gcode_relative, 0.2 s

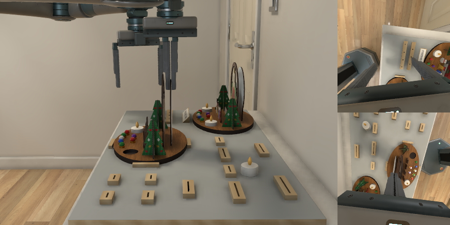R 631 -168 175, 0 0 -100, -91 42 0, 2. L 649 122 136, 0 0 -100, 98 -17 0, 128. Camera 247 -1041 343, 39 89 -24, 92 -40 -2

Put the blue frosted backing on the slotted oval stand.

T1 G91 G1 X-0.2 Y-0.1 Z-2.2 A0.0 B0.0 C0.0 S0.0
